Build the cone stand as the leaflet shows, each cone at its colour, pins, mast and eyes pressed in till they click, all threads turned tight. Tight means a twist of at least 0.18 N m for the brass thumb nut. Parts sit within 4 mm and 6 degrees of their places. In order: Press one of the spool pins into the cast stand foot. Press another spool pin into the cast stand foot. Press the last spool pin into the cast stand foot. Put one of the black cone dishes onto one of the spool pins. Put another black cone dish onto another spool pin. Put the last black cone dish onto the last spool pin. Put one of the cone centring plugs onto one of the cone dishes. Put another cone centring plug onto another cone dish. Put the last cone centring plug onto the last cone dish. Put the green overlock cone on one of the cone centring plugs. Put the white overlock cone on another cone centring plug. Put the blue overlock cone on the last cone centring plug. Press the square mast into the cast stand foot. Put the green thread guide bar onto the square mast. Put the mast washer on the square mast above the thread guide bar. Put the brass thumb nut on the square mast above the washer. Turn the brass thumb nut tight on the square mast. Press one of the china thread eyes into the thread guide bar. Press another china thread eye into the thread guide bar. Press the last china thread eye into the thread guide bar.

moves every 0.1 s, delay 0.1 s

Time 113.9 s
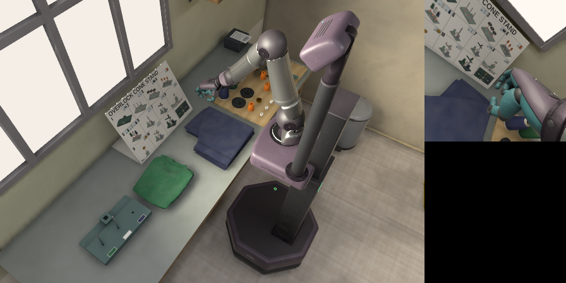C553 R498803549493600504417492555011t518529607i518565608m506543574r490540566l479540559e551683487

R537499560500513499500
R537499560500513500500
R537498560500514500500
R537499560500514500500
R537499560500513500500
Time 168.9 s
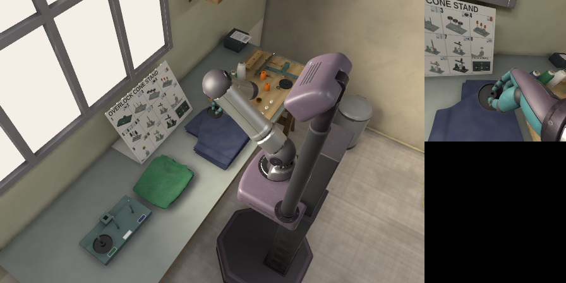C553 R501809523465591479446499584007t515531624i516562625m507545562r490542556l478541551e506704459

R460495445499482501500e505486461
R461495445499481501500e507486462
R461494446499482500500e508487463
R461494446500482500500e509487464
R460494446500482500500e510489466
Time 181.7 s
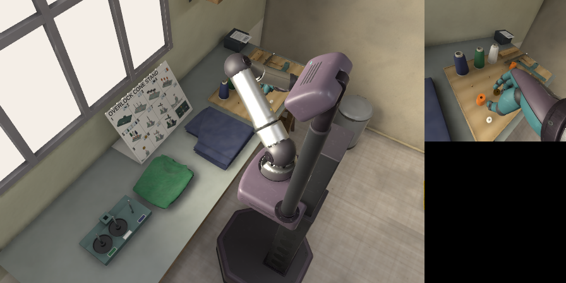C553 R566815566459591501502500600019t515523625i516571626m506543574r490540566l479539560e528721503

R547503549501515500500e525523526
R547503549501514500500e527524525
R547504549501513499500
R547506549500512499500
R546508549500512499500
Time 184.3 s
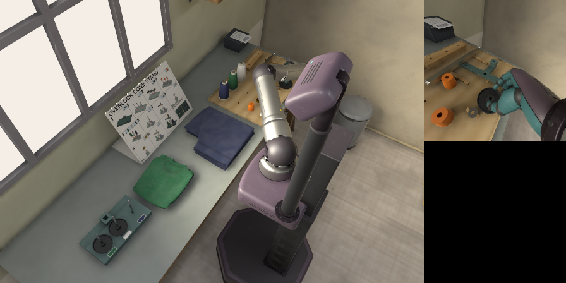C553 R607831610463591517540499592019t515523625i516571626m506543574r490540566l479539560e556749523

R500499498
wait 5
R500504499500500501500
R500509500
R500515500501500502500
R500517499
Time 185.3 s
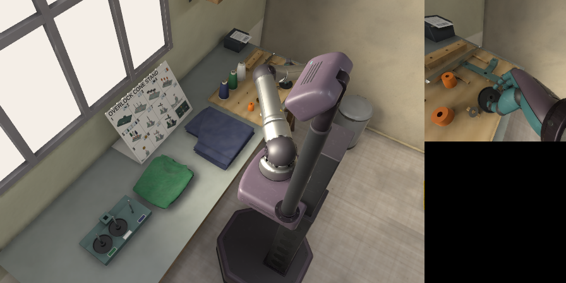C553 R606834610462591517540500592019t515523625i516571626m506543574r490540566l479539560e557751523

R501515499
R500512499
R500507499
hold
hold
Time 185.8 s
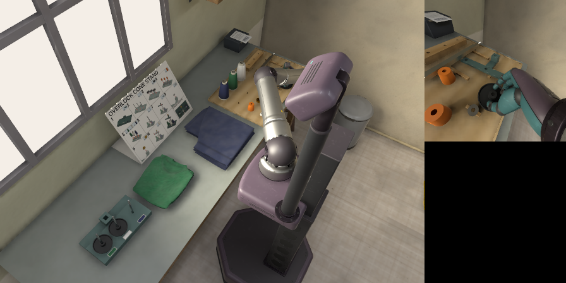C553 R606839610462591518540499592019t515523625i516571626m506543574r490540566l479539560e558754523

hold
Rt500506500i499495500
hold
Rt500506500i500494500
Rt500505500i500494500
Rt500505500i501494500
Rt500503500i500498500
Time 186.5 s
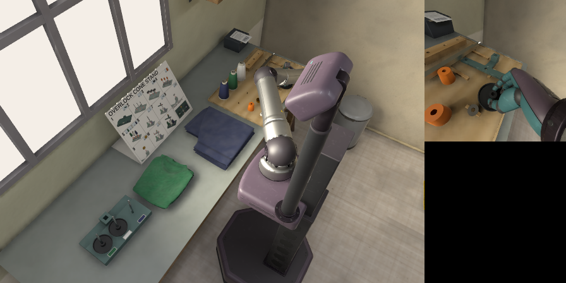C553 R606839610462591518540499592008t515530625i515564626m506544574r490540566l479539560e558754523

Rt500506498i501493498m500500499r500500499l500500499
Rt501512496i502487496m500500497r500500497l500500497
Rt502516494i503483494l501500497
Rm500500497r500500497
R501495499t501517495i502483495m500500497r500500497l501501498
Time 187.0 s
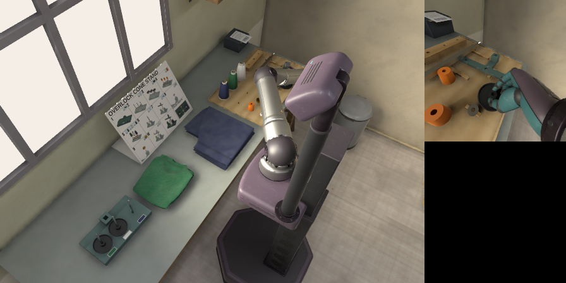C553 R606839610462591518540499592007t515531624i516562625m506544571r490540563l479539557e558754523

R501487499m500500497l501500498
R498477496500499500500m500500497r500500497l500500498
R494468492500498500500t502516495m500500497l500500498
R485464483500496500500i503483494m500500497r500501497l500500498e480475493
R476464473500495500500e470468488
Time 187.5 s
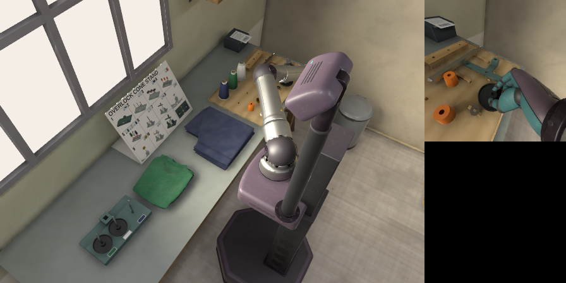C553 R605830608461591517538499592007t515531624i515562626m507544566r490540559l479540553e555747522

R466469463500494500500m500500497r500501498l500501498
R459475456500494500500
R456482452499493500500
R454487449499493500500m500501499r500501499l500501499e460469475
R453490449499493500500e463473474
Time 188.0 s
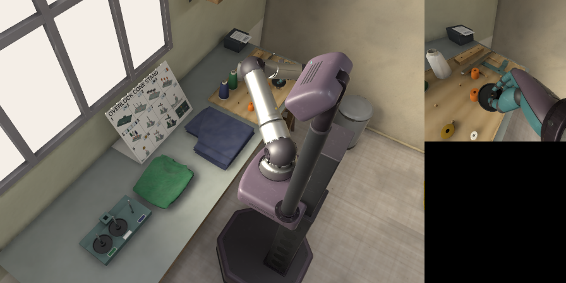C553 R588820590460591514530499595007t515531624i515562626m507544563r490541557l478541551e538732514

R453492448500493500500e464474472
R453492449500492501500i502484494r499501499e467474470
R453492448499492501500e469474468
R453492449499492501500e470475465
R453492448499493500500e471475462
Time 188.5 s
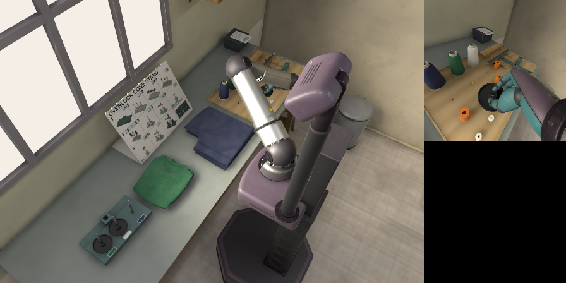C553 R565816566459591509519499598007t515531624i515562625m507545563r490542556l478542551e524721500

R453492448500492500500e473475460
R453492449500492500500e475475457
R454492449499492500500e478476455
R454492450499492500500e480477451
R454492449499492501500e483476449
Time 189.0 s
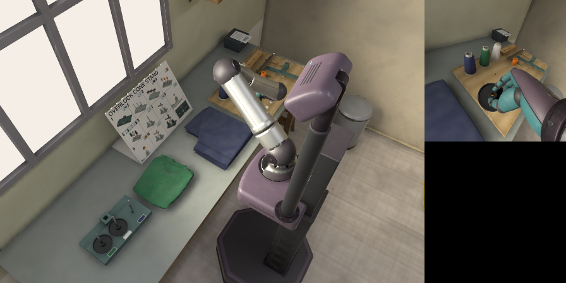C553 R547813546459591504509499600007t515531624i515562625m507545563r490543556l478542551e513710481

R453492450500492501500e487477446
R453492450500491501500e491476444
R453492450500490500500e496477441
R454492450499489500500e501477439
R454492450499489500500e506478438
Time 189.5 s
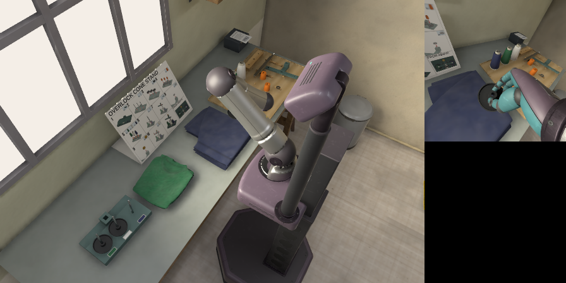C553 R525809522458591498494499600007t515531624i515562625m507545563r490543556l478542551e509700457

R454492450499489501500e512479439
R454491450500488501500e518480441
R454492450500487500500e524481444
R454491451500486500500e529482447
R454492451499485500500e532484453
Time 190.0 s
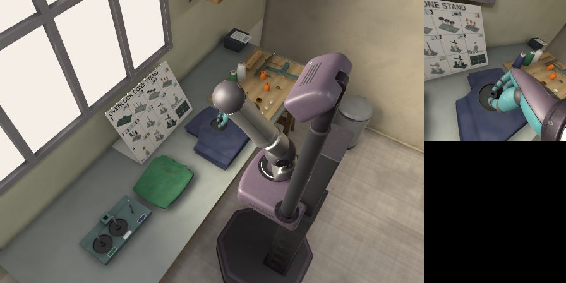C553 R506806503459591491478499598007t515531624i515562625m507545563r490543556l478542551e517692431

R454492451499485501500
R454492451499484501500
R454491451500484501500e532490472
R454491451500484500500e529492476
R453491451500484500500e525494481
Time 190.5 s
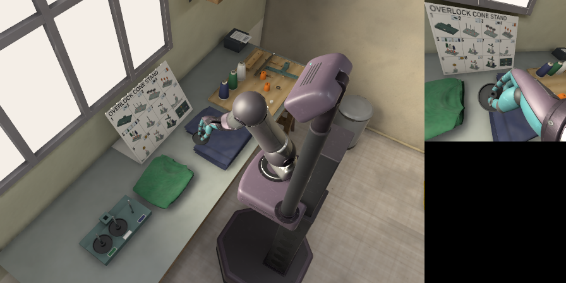C553 R486803481462591482456500590007t515531624i515562625m507545563r490543556l478542551e531687416

R453492451500484500500e521495487
R453492451500484501500e517496492
R454492451499484501500e512497495
R454491451499484501500e508498498
R454491451499485500500e504498500
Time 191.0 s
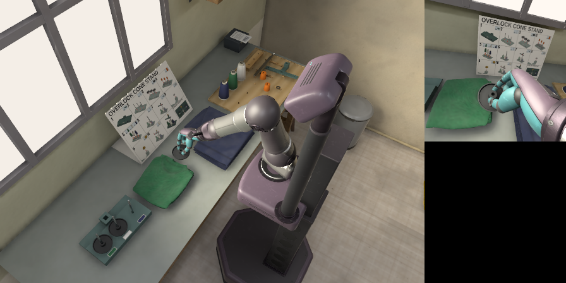C553 R464799457468590472434500576007t515531624i515562625m507545563r490543556l478542551e538685412

R454491451500486500500e500499502
R453491451500487500500
R453491451500488501500
R453491451500489501500
R454492451500489500500e485502515
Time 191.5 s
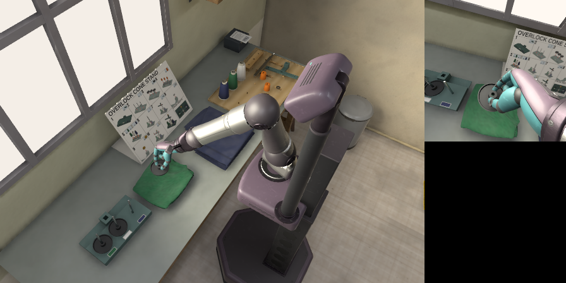C553 R445796438473591467423500563007t515531624i515562625m507545563r490543556l478542551e536685414

R457493454499490500500e483502522
R462495460499492500500e480502527
R466497465500494501500e478503533
R468501466500495501500e474507525
R468508465500495501500e471514510
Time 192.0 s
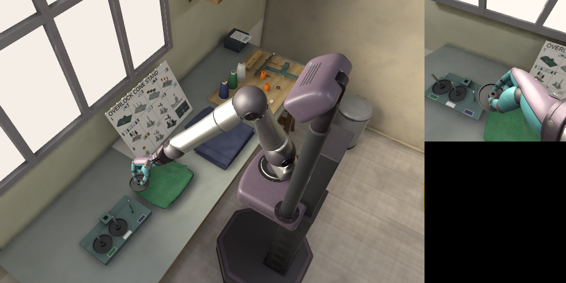C553 R427796419477591464415500553007t515531624i515562625m507545563r490543556l478542551e527687426

R472516468499495500500e471518489
R480522477499496500500
R489520487
R496515494500498501500e492516461
R500508498e497511471
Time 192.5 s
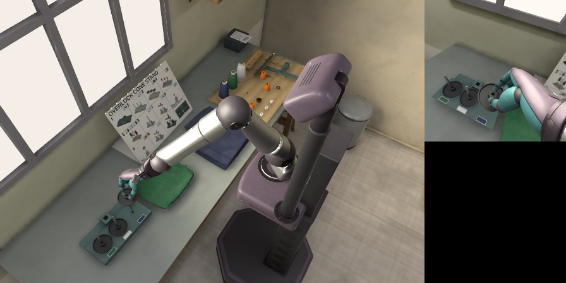C553 R420803411479590463413501549007t515531624i515562625m507545563r490543556l478542551e517694417

R501503500e499506483
Re499502494
hold
hold
hold
hold
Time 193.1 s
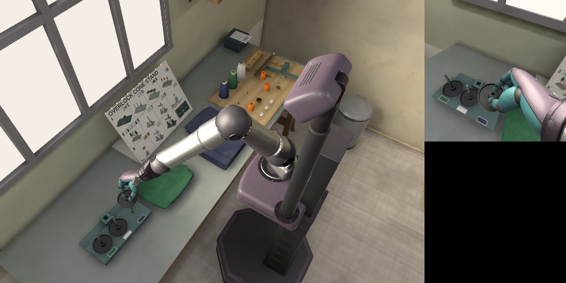C553 R420804411479590463413500549007t515531624i515562625m507545563r490543556l478542551e517695412

R502499501
R503499501
hold
R502499501
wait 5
R501501500
R501503500501500500500
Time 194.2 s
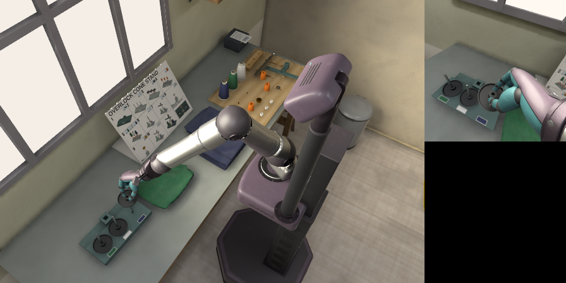C553 R420804411479590463413500549007t515531624i515562625m507545563r490543556l478542551e517696412

R501505500
R501505500
R501505501501500500500
R501504501
R501505500
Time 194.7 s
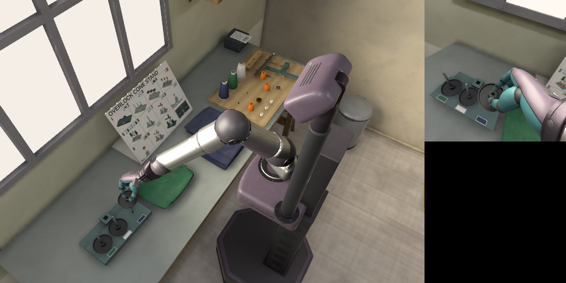C553 R420807411479591464413500549007t515531624i515562625m507545563r490543556l478542551e516698409

R501505500
R501505500
R502505500
R502504500
hold
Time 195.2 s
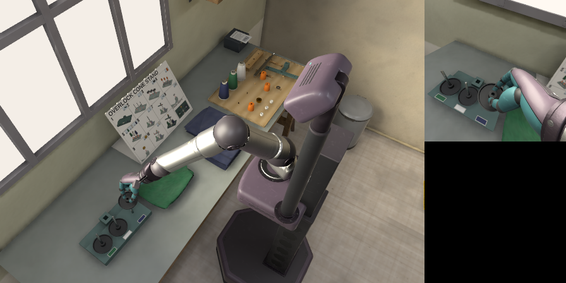C553 R420809411479591464413500549007t515531624i515562625m507545563r490543556l478542551e515700405

hold
hold
R501507501e497509488
R501516501e493518478
R501530500e488531467
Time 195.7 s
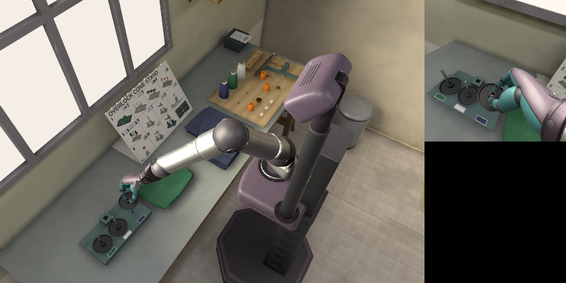C553 R420811411479591464413500549007t515531624i515562625m507545563r490543556l478542551e514703401

R501539500e485540463
R501543500e484545464
R501541500e485544469
R501533500e489536477
R502524501
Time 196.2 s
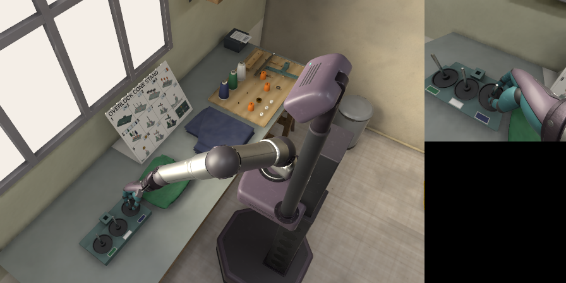C553 R420828411480591464413500549007t515531624i515562625m507545563r490543556l478542551e508719388

R502515501
R502509501
R501505500
hold
hold
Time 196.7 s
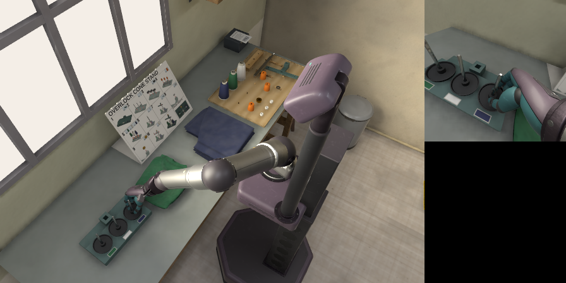C553 R420834411479591464413500549007t515531624i515562625m507545563r490543556l478542551e507724386

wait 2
Rt502513496i502488496
R501499500t501504499i501496499
Rt500499500i500501500
R501497500t500497500i500503500
R501490501t500495500i500505500
R502482502t500491500i500509500m500498503r500500503l500498504
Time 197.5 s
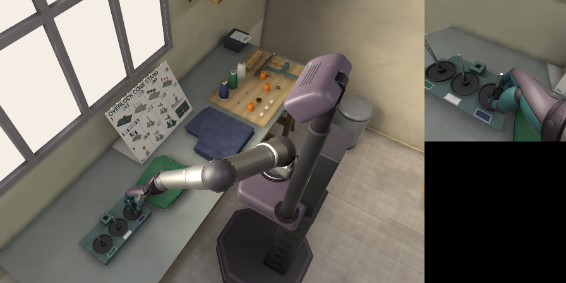C553 R420832411479591464413500549014t515527625i515567626m507545563r490542556l478542551e507723386

R505471505500502500500t500493500i500507500m500498507r500499504l500499503
R510462510500503500500t500496500i500503500m500499509r500498507l501498506e516464517
R519458520500504500500r500499504l501499504e521460519
R529460531500505500500m499501504r500500504l500500503e525460519
R538466540500506500500t500501500r500500502l500500502e525465517
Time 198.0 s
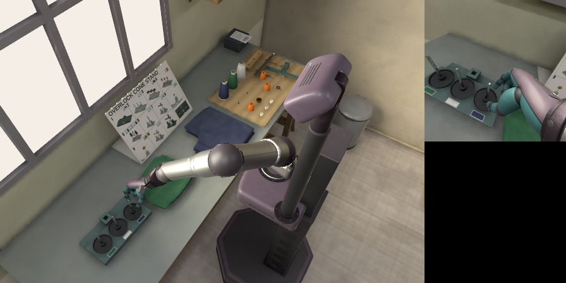C553 R425818417478591465415499553021t515521625i515572626m506543573r490541563l478539557e514709393

R543474545500506500500m500500502r500500502e523471515
R545481549500507500500r500500502e518478512
R546487551500508499500l501500501e514484510
R547492552500508499500r500499501
R548495551500509499500
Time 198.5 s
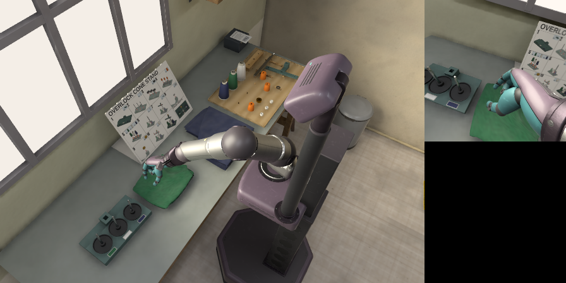C553 R443810438475591468421500562020t515522625i515572626m507543574r490541566l479539559e522699398

R548497552501509500500e502493510
R547497552501510500500e498495511
R547498552501510500500e495496513
R547498551500510499500e492496517
R548498552500510499500e490497521
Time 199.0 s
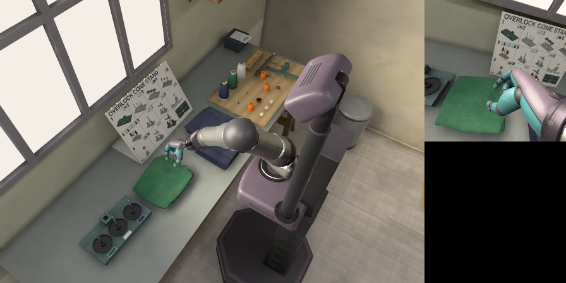C553 R463809460470591473431499572020t515522625i515572626m507543574r490540566l479539559e521697404

R548498552500510499500e487498524
R548498552500511500500e485499527
R547498551500511500500e484500531
R547498551501511499500e483501535
R547498551501511499500e482502538
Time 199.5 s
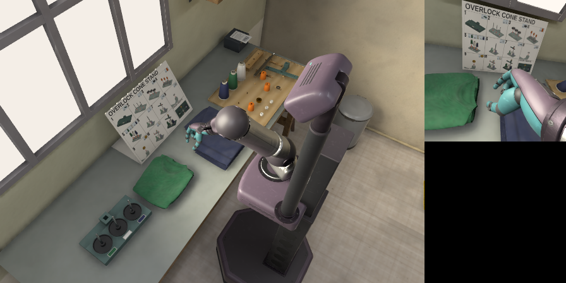C553 R483808483467592478443500582020t515522625i515572626m507543574r490540566l479539559e515696416

R548498552500511499500e482504542
R548498552500511500500e483506546
R548498552500511500500e485507550
R548498552500510499500e487508552
R548498552500510499500e489510554
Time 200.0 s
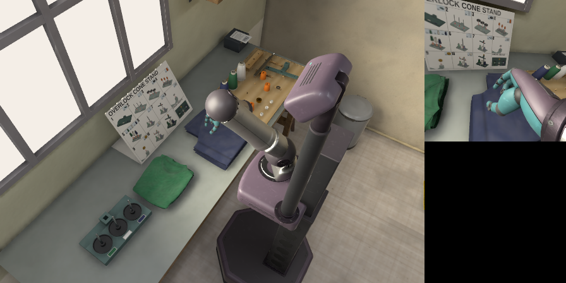C553 R505808507465592484458500591020t515522625i515572626m507543574r490540566l479539559e508699436

R547498552501510499500e493511554
R547498551501510500500e497512554
R547497551501510500500e501513554
R548498551500510500500e504514554
R548498551500510499500e507515554
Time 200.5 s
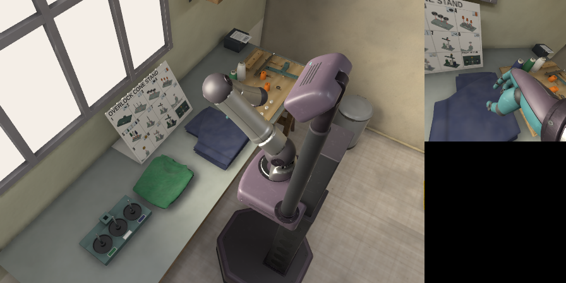C553 R522807528463592489471500596020t515522625i515572626m507543574r490540566l479539559e506704460

R548501551500509499500e509517554
R547503551500509499500e512520554
R546508550500508500500e515524554
R545513550501508500500e517527553
R543521546501507500500e519531552
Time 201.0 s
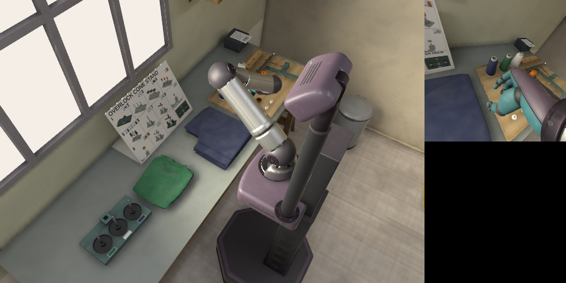C553 R542809550463592493483500599020t515522625i515572626m507543574r490540566l479539559e512713483

R539528541501506500500e518532548
R529533530500505500500e515533540
R519535520500504500500
R510530510501503499500
R505522504501502499500
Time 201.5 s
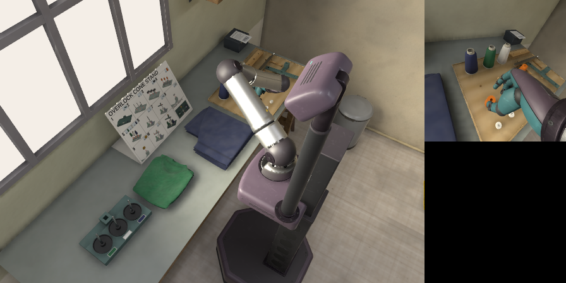C553 R554823563462593496490501600020t515522625i515572626m507543574r490540566l479539559e518726500

R502512501
hold
hold
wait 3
R499499498
hold
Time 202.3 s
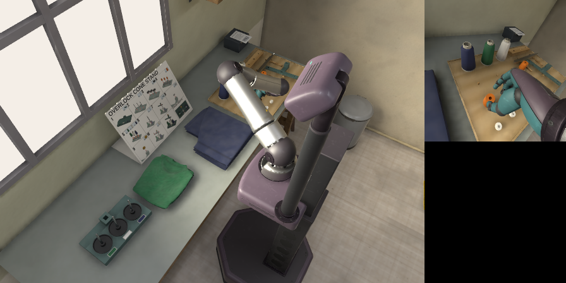C553 R554826563463593497491500600020t515522625i515572626m507543574r490540566l479539559e518728501

hold
hold
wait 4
R501504499t500496500i500504500
R501510499
R501517499
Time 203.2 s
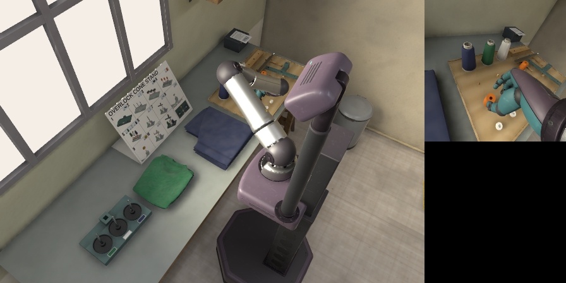C553 R554826563463593497491500600023t515520625i515574626m506543574r490540566l479539559e518729502

R501521499
R501519499
R501514499
R501507499
R500503499e498505501
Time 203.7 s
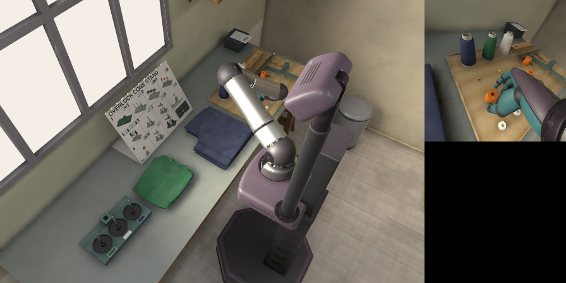C553 R554834563463593497491500600026t515518625i515576626m506543574r490540566l479539559e519733504

Re497504500
hold
hold
Rt500506500i500494500
hold
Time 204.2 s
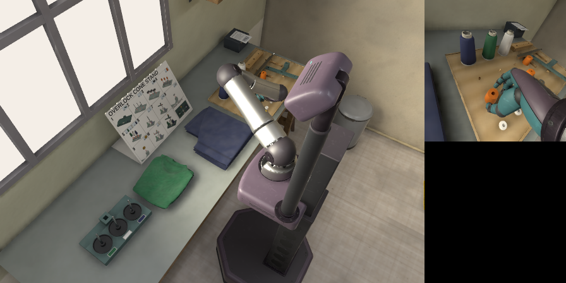C553 R554835563463593497491500600026t515518625i515576626m506543574r490540566l479539559e518734505

Rt500506500i500494500
Rt500505500i500494500
Rt500505500i500494500
Rt500505500i500494500
Rt500503499i500495499m500500499
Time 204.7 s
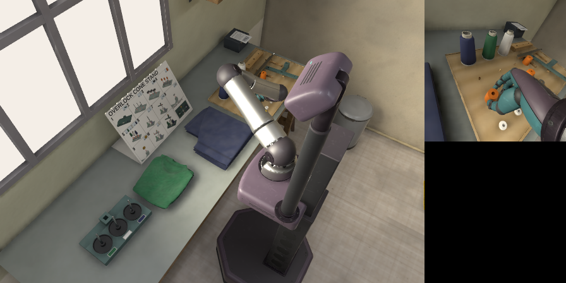C553 R554834563463593497491500600014t515526625i515567626m507543574r490540566l479539559e518734504

Rt500508497i501491497m500500497r500501498l500500498
R501498499t501512497i502488496r500500497
R501492499t501512497m500500497r500500497l501500497
R500483499t501513497i501489497m500500497r500500497
R498471497m500500497r500500497l501501498
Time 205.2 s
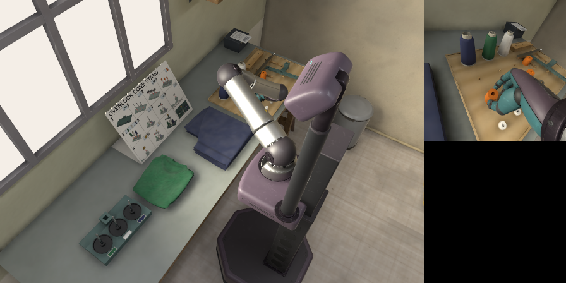C553 R554832563463593497491500600013t515526624i516566625m507543570r490540563l479539556e518733504

R496461493500499500500m500500497r500500497l500500498
R489452485500497500500e492465472
R481449476500496500500m500500497r500501497l500500498e487461462
R472452466500496501500e483460452
R466458459500497501500m500500497r500501497l500501498e483460444
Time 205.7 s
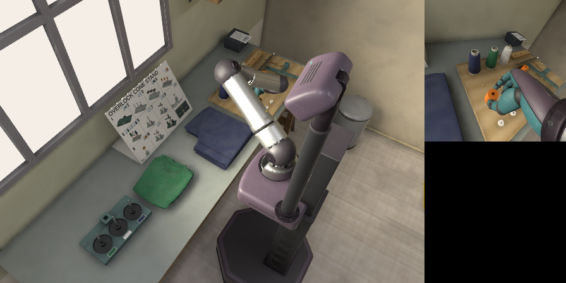C553 R547812555463593496487499599013t515526624i515566625m507544566r490541558l479540553e514718491

R462467454e483463438
R460473451499498500500e485465433
R458480449m500501498r500501499l500501499e488469429
R457484448499500500500e492472425
R457488448500501500500e497476421
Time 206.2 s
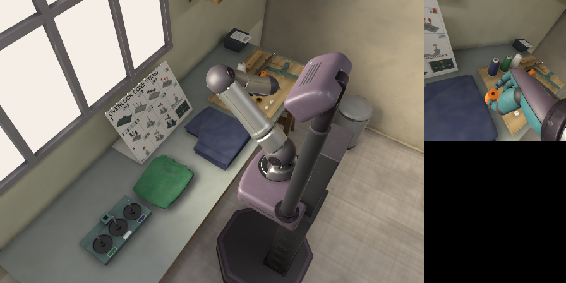C553 R531802536463593495486500599014t515526624i515566625m507544563r490542556l478541551e508703462

R457490447500502500500e502479418
R457493447500503500500e508484416
R456495447500504500500e515489415
R456497447499504500500e521493415
R455497447499503501500
